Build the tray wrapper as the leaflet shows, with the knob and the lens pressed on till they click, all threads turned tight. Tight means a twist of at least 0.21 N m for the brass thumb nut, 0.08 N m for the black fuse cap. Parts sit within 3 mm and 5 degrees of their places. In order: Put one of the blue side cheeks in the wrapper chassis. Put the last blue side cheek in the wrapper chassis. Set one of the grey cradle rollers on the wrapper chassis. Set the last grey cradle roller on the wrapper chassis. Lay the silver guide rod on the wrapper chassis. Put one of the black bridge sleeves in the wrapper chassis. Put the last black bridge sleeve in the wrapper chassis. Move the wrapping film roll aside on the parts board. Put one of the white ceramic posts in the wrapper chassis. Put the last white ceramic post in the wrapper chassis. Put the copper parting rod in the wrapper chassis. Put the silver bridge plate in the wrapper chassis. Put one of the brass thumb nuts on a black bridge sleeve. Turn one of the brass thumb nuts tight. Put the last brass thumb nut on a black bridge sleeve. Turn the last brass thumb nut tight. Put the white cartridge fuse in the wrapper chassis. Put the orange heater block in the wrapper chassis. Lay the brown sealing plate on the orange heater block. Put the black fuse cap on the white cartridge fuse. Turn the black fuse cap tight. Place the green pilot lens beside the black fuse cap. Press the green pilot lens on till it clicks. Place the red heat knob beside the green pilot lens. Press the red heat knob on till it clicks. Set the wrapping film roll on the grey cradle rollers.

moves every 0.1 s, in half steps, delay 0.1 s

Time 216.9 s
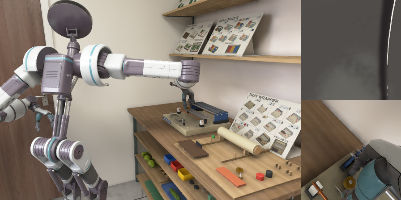C514 R573616667500600498570501571023t521529653i522589655m509555592e550531537 L306637621517589457402520503093t521499653i530385654m506385654e249598541

R502500498502438502500i500499500
R502500500502442502500
R502498500502446502500
R502498500502446502500
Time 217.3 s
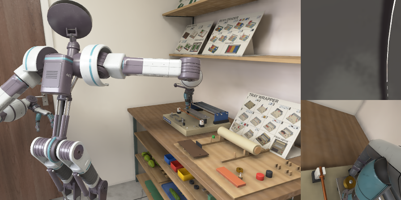C514 R573616667500600499530501595022t521529653i522587654m509555592e549529534 L306637620517589457402520503093t521499653i530385654m506385654e249598541

R500500500500446500500
R500502500500446500500
R500500500500452502500
R500502502500472502500
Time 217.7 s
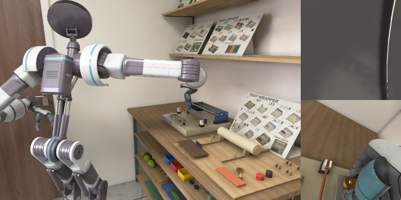C514 R573615667501600499490501599022t521529653i522587654m509555592e550531537 L306637620517589457402520503093t521499653i530385654m506385654e249598541

R500502502500490502500
hold
hold
hold
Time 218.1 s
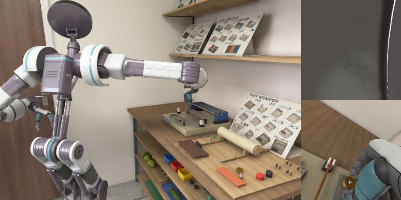C514 R573616667500600500477500597022t521529653i522587654m509555592e550534539 L306637620516589457402519503093t521499653i530385654m506385654e249598541

Rt500503500i500497500
Rt500504500i501496500
Rt500504500
Rt500504500i501496500
Rt500503500i500497500
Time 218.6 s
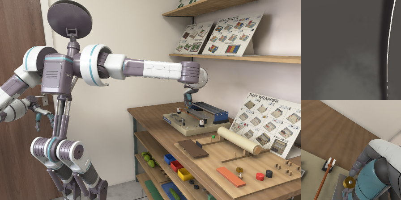C514 R573616667500600499477501597017t522532653i523584654m509555592e550534539 L306637620516589457402519503093t521499653i530385654m506385654e249598541

Rt500503500i500497500
Rt500499500i500497500
Ri500496500
Rt501508498i501493498
Rt502520494i503482494m500500497
Rt502528492i504475491m500499496
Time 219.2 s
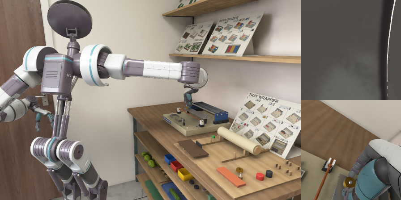C514 R573616667500600499477500597013t522534653i523579655m509555592e550534539 L306637620517589457402520503093t521499653i530385654m506385654e249598541

Rt502527492
Rt503527492i504475491m500500496
Rt503527491i505474490m500500496
Rt503528491i505473490m500500496
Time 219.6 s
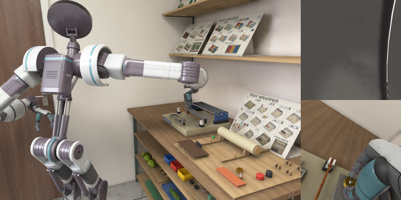C514 R573616667500600499477500597009t521537653i523579654m509554588e550534539 L306637620516589457402520503093t521499653i530385654m506385654e249598541

Ri505472489m500500496
Rt504529490m500500496
R498500500500516500500i504471488m500500496
R500500500500538500500m500500497
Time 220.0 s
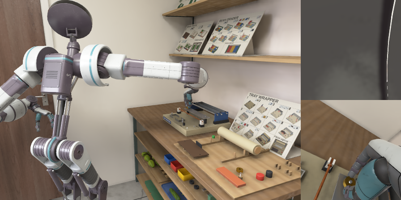C514 R573616667500600499477500597009t521537653i525579654m509554583e550534539 L306637620516589457402519503093t521499653i530385654m506385654e249598541

R498500500500552500500
R498500500500554500500t505530489m500501498
R498500500500554498500
R498500500500554498500
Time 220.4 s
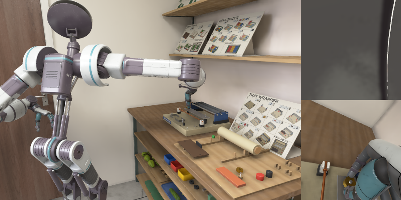C514 R573616667499600499511501599009t520537653i526578654m509555580e549530535 L306637620516589457402520503093t521499653i530385654m506385654e249598541

R498500500500554500500
R498500500500556500500
R498500500500562498500
R498500500500570498500t507529489m500501500
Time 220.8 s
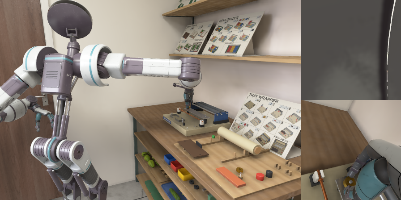C514 R573616667499600499550501587009t520537653i526579654m509555579e549529534 L306637620516589457402519503093t521499653i530385654m506385654e249598541

R498500500500576498500
R498500502498580498500e503540548
R498500502498580498500
R498500502498580498500t508529490
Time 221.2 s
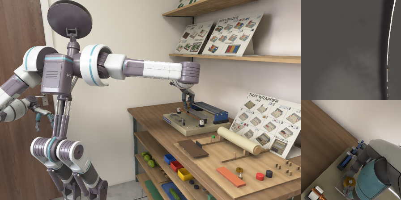C514 R573616666499600500588501548010t520537652i526579654m509556578e550535540 L306637620516589457402519503093t521499653i530385654m506385654e249598541

R498500500496580500500
R500500500496582500500
R498500502496574498500
R498500502496544498500t511530489i502472489
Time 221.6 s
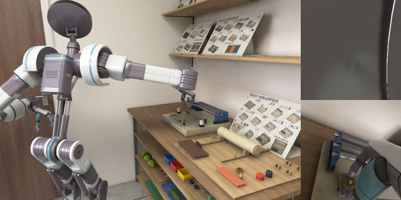C514 R573616667499600501599501490010t519537652i527578654m509556579e549546554 L306637620516589457402519503093t521499653i530385654m506385654e249598541

R498500500496516500500
hold
R500498498500500500500t514530489
hold
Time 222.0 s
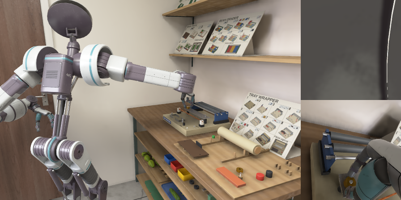C514 R573616667500600500596500472010t517537652i527579654m509556579e548550560 L306637620516589457402519503093t521499653i530385654m506385654e249598541

hold
Rt514530489
hold
Rt511522494i500479493
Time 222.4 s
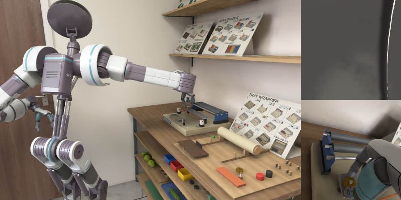C514 R573616667500600500596500472010t518537652i527579654m509556579e548550559 L306637620516589457402519503093t521499653i530385654m506385654e249598541

Rt503507499i500494499
Rt499500500i501500500
Rt500500499i501500500
Rt501500500i500501500
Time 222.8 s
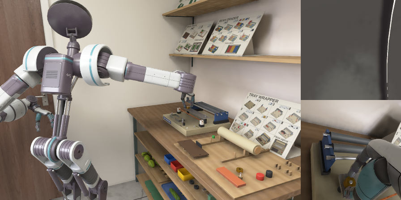C514 R573616667500600500596500472012t517536653i527580655m509556579e548550559 L306637620516589457402519503093t521499653i530385654m506385654e249598541

Rt501499500
Rt501497500i500503500
Rt502493500i498507499m500499505
Rt503493500i496508499m500500507
Rt502496501i496505500m500500507
